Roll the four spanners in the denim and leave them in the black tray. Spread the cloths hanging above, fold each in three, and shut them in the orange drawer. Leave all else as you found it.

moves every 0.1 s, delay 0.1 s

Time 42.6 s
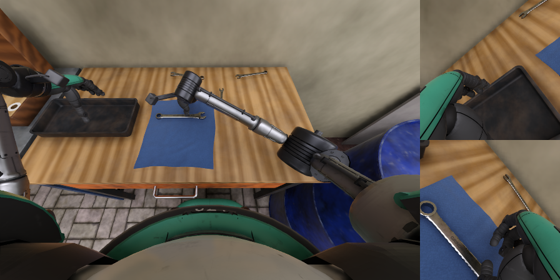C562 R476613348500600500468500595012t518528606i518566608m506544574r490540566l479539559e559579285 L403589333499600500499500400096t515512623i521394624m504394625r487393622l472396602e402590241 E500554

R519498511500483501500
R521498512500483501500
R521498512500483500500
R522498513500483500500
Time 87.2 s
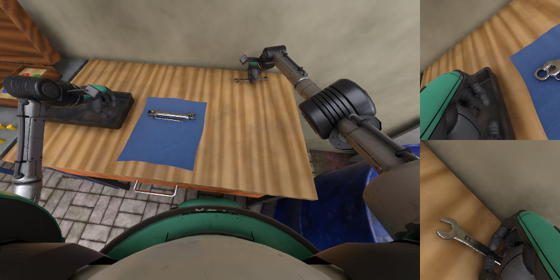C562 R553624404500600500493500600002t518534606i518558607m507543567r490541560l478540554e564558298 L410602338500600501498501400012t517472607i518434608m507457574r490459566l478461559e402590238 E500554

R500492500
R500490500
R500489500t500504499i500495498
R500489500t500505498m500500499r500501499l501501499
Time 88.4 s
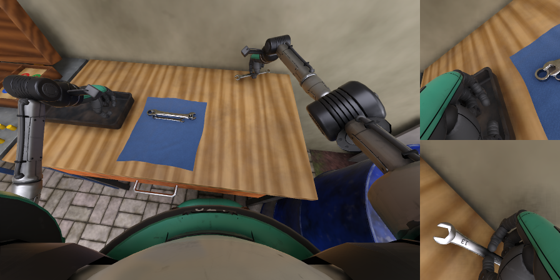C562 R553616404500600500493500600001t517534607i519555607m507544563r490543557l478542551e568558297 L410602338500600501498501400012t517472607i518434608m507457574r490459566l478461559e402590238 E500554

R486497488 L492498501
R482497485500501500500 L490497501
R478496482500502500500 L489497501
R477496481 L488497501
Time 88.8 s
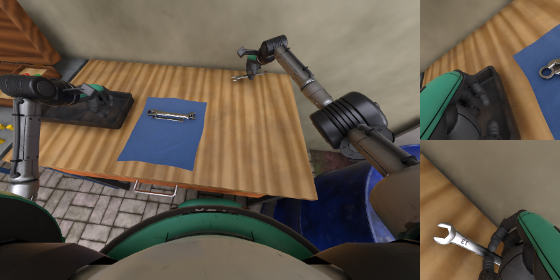C562 R548615400500600501494499600001t517534607i519555607m507544563r490543557l478542551e572563294 L408601339500600501498501400012t517472607i518434608m507457574r490459566l478461559e401589238 E500554

R476495481500502500500 L488497501
R476496481i500497500m500501499r500500499 L488497501
R475496480499501500500 L488497501
R475496480499502500500 L489497501
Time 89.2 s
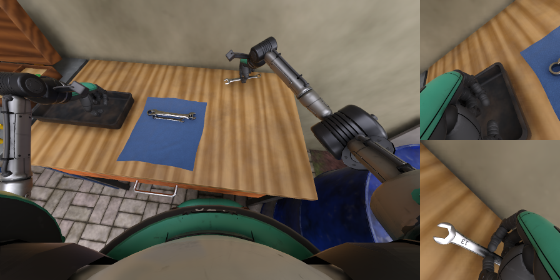C562 R538614392500600501497499600002t517534607i519555607m507545563r490543556l478542551e575568290 L403600339500600501498501400012t517472607i518434608m507457574r490459566l478461559e399588239 E500554

R475497481 L490498501
R475497481500501501500e499505497 L490498501
R475497481500501501500 L490497501
R476497482499502500500 L490497500
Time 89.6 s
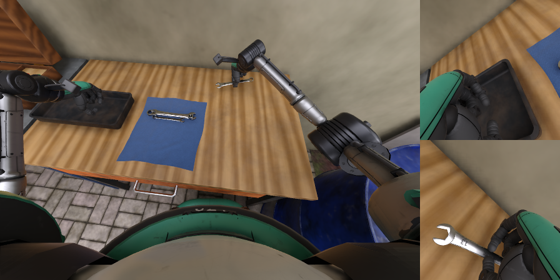C562 R528612384500600501500499600002t517534607i519556608m507545562r490543556l478542551e574572288 L398599340500600501498501400012t517472607i518434608m507457574r490459566l478461559e398587239 E500554

R474498482499502500500 L491498500
R474498482500502500500 L491498501
R474499481 L492498501
R475499482500501500500 L493499500
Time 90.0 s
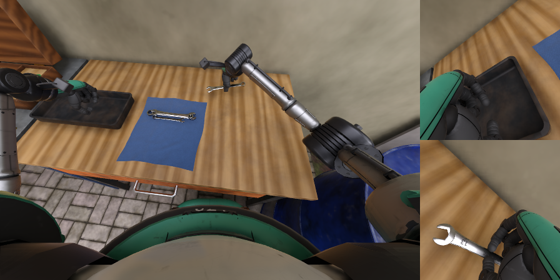C562 R517611376500600500503500600002t517534607i519556608m507545562r490543556l478542551e572574287 L394598340500600501498501400012t517472607i518434608m507457574r490459566l478461559e397586240 E500554

R475499482499502500500 L493499500
R474500482499502500500 L493498500
R473500482500502500500 L493498500
R472500481e487503500 L493499500
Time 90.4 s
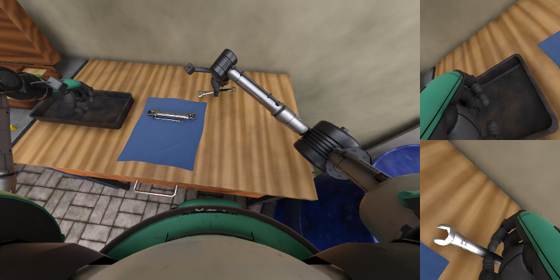C562 R507611369500600500505500600002t517534607i519556608m507545562r490543556l478542551e567576286 L391598340500600501498501400012t517472607i518434608m507457574r490459566l478461559e396585240 E500554

R471500481500501500500e486502501 L493499500
R471500482500502500500 L493499500
R470500481 L493499500
R471500481500502500500 L493498500
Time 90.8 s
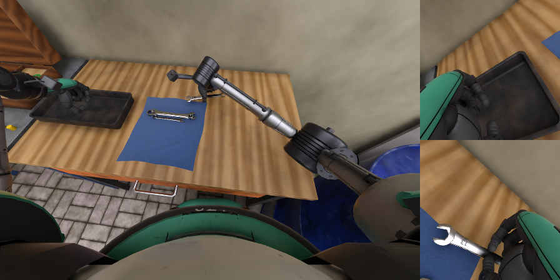C562 R494612361499600500507500600002t517534607i519556608m507545562r490543556l478542551e561578286 L388597340500600501498501400012t517472607i518434608m507457574r490459566l478461559e395585240 E500554

R471500482 L494498499
R472501482500502500500 L495499499
R473501483 L495499499
R473502483500501500500e481498499 L495499500
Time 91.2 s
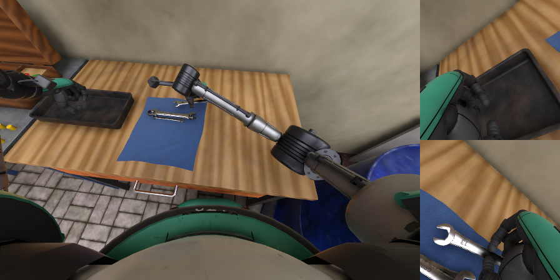C562 R482612354499600500510500599002t517534607i519556608m507545562r490543556l478542551e552579286 L386597340500600501498501400012t517472607i518434608m507457574r490459566l478461559e395584241 E500554

R474502484500502500500e483494503 L496499500
R476501485e485491505 L497499500
R478502486500502500500e487490506 L498499499
R480502487e488489506 L498499500
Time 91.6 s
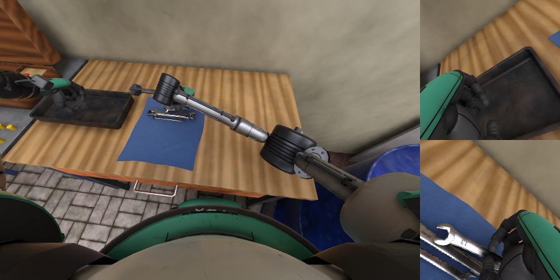C562 R471613347500600500512500599002t517534607i519556608m507545562r490543556l478542551e545577286 L384597340500600501498501400012t517472607i518434608m507457574r490459566l478461559e395584241 E500554

R483505489499501500500e490490506
R487507491e492491505
R490511494500501500500e495492505
R494512496e497493505
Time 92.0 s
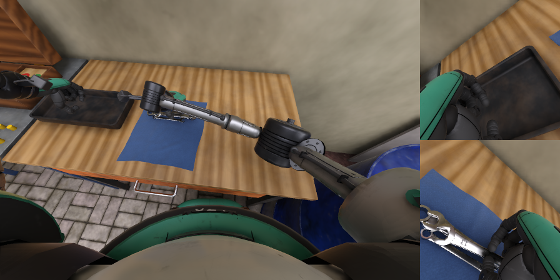C562 R464615343500600500514500599002t517534607i519556608m507545562r490543556l478542551e541573289 L383597340500600501498501400012t517472607i518434608m507457574r490459566l478461559e394583241 E500554

R498508498e500496503 L500499499
hold
hold
hold
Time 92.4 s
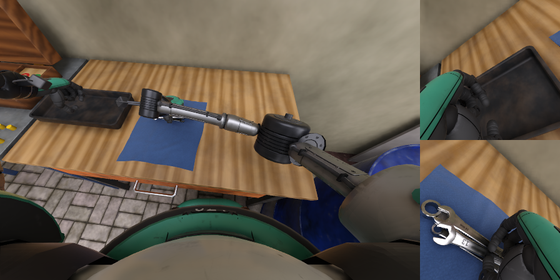C562 R462619341500600500515500599002t517534607i519556608m507545562r490543556l478542551e540571290 L383597340500600501498501400012t517472607i518434608m507457574r490459566l478461559e394583241 E500554

R500500500500502500500
R500501499500504500500e497496502
R500501499500504500500e497493504
R500500499500504500500e497494503
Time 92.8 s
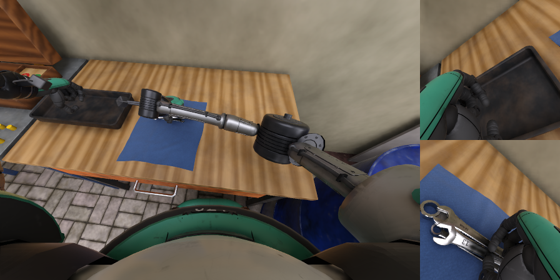C562 R462619341500600500517500598002t517534607i519556608m507545562r490543556l478542551e539571290 L383597340500600501498501400012t517472607i518434608m507457574r490459566l478461559e394583241 E500554

Re497497502
hold
hold
hold
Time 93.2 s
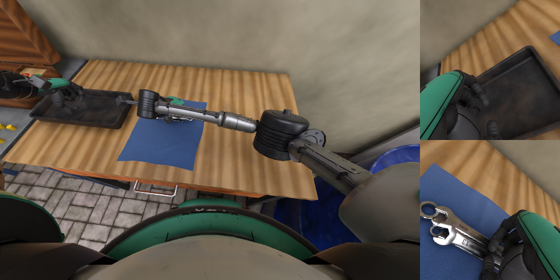C562 R462619341500600500521500598002t517534607i519556608m507545562r490543556l478542551e539569291 L383597340500600501498501400012t517472607i518434608m507457574r490459566l478461559e394583241 E500554

Rt501503498i500498499
R500500500t500499500i500499500
Ri500501500
Rt500498500i500502500
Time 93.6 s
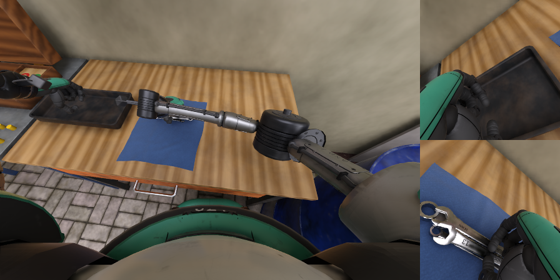C562 R462619341500600500521500598002t518533607i519556608m507545562r490543556l478542551e539569291 L383597340500600501498501400012t517472607i518434608m507457574r490459566l478461559e394583241 E500554

Rt500498500i500503500
Rt500497500i499506500m500499503r500499502l500499502
Rt500500499m500498507r500499504l500499503
Rm500498507l501498506
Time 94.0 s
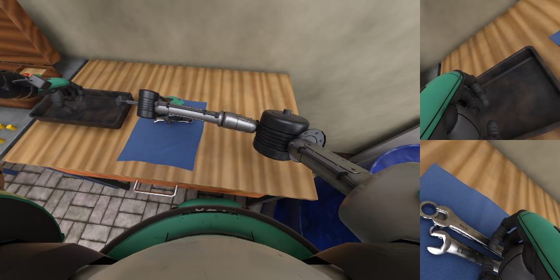C562 R462619341500600500521500598007t517530607i518560608m507545563r490542556l478541551e539569291 L383597340500600501498501400012t517472607i518434608m507457574r490459566l478461559e394583241 E500554

Rm500499507r500499506
Rt500501500m500500505l500500503
Ri500499500r500499504l500500502
Rl500500502
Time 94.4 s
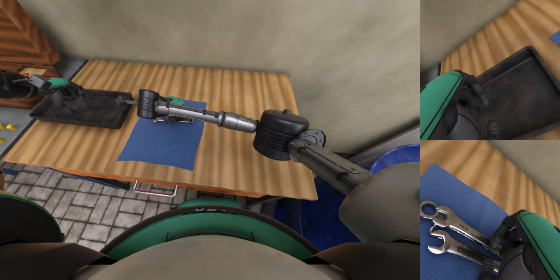C562 R462619341500600500521500598007t518531606i518563608m507543572r490541563l478540557e539569291 L383597340500600501498501400012t517472607i518434608m507457574r490459566l478461559e394583241 E500554

Rr500500502
R501495500
R501487501e504489507
R502481501500499500500t500494501i500506500e506481512
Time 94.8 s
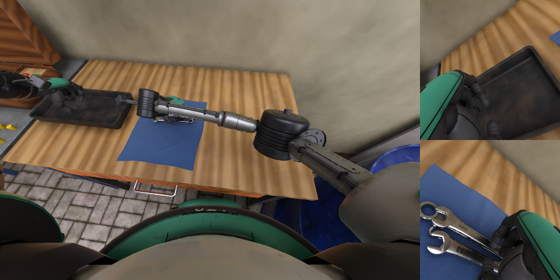C562 R462618341500600500521500598006t518532607i518562608m507543573r490541566l478540559e539569291 L383597340500600501498501400012t517472607i518434608m507457574r490459566l478461559e394583241 E500554

R504478501499497500500t499489500i499511499e509481512
R506480502499496500500t498488500i498513499m500500501e511488509
R509485502500496500500t499490501
R512490503500496500500t498495500
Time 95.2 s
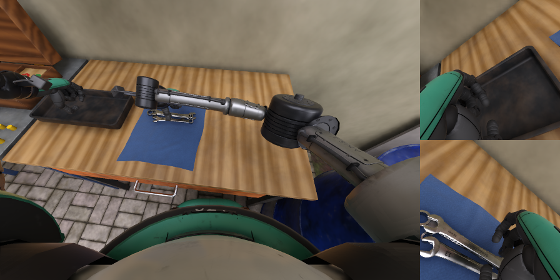C562 R464610342500600500516500599023t516520607i516574607m507543574r490541566l478540559e542562295 L383597340500600501498501400012t517472607i518434608m507457574r490459566l478461559e394583241 E500554

R514492503500496500500t499498499
R517493503500496500500t500500499i500501500
R520493503500497500500
R523494504499497500500
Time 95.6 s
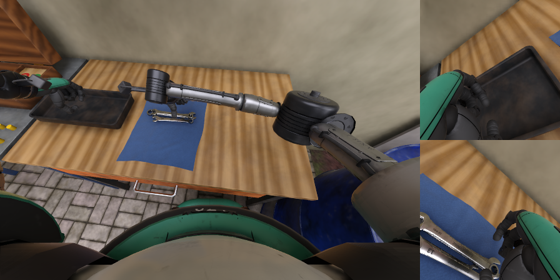C562 R470606343500600500511500599028t516517607i516577607m507543574r490541566l478540559e550562297 L383597340500600501498501400012t517472607i518434608m507457574r490459566l478461559e394583241 E500554

R526494504499496500500
R529495504500496500500
R532495504500496500500e533496499
R535496504500496500500e535495497
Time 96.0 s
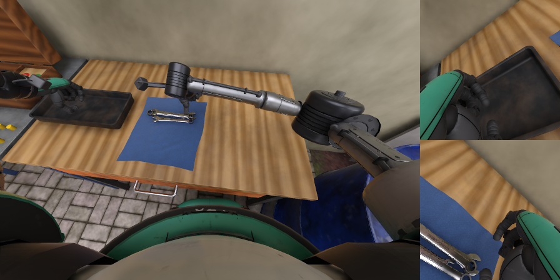C562 R482604344500600500506500600028t516517607i516577607m507543574r490541566l478540559e561562297 L383597340500600501498501400012t517472607i518434608m507457574r490459566l478461559e394583241 E500554

R538496505500496500500e537495494
R540497506499496500500e538496491
R543497506499496500500e539495489
R546497506500496500500e541494486
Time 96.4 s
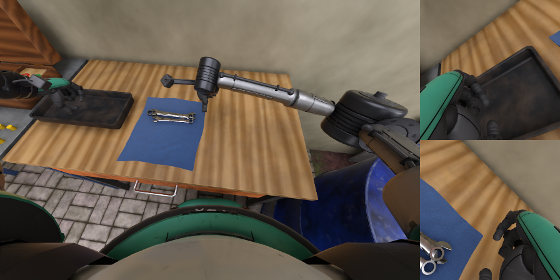C562 R498603347500600500500500600028t516517607i516577607m507543574r490541566l478540559e577560294 L383597340500600501498501400012t517472607i518434608m507457574r490459566l478461559e394583241 E500554

R549498506500496500500e542493482
R551499506500496500500e541491479
R554498507500497500500
R554498507500497500500
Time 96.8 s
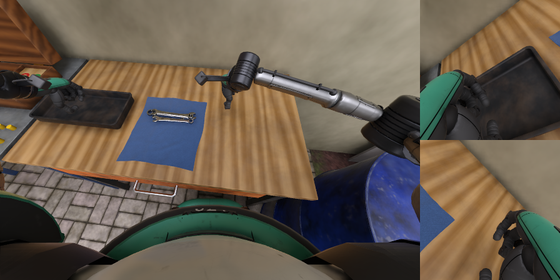C562 R518602349500600500494500600028t516517607i516577607m507543574r490541566l478540559e594557287 L383597340500600501498501400012t517472607i518434608m507457574r490459566l478461559e394583241 E500554

R552499506499497500500
R546499505500497500500
R537500504500498500500
R524500503500499500500
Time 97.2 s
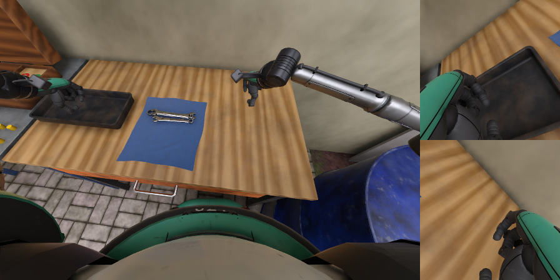C562 R538602351500600500489500599028t516517607i516577607m507543574r490541566l478540559e608553276 L383597340500600501498501400012t517472607i518434608m507457574r490459566l478461559e394583241 E500554

R511499502
hold
R500499500
R500500500
B499502499
